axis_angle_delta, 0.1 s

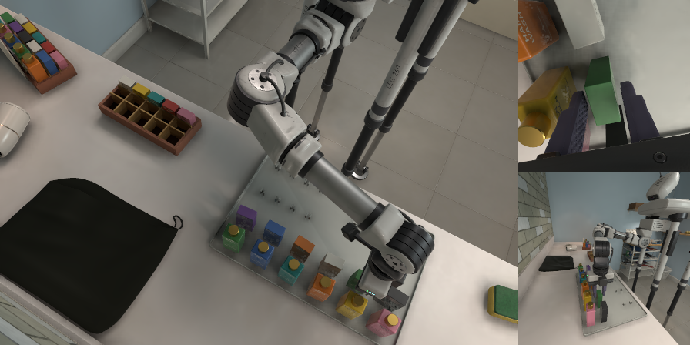R 620 412 77, 0 0 -100, -98 -22 0, 33. Base. Camera 940 339 901, -37 -28 -89, -67 74 5

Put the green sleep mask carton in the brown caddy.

position: 0.0 0.0 0.0; gripper: 0.0
base: 0.0 0.0 0.0
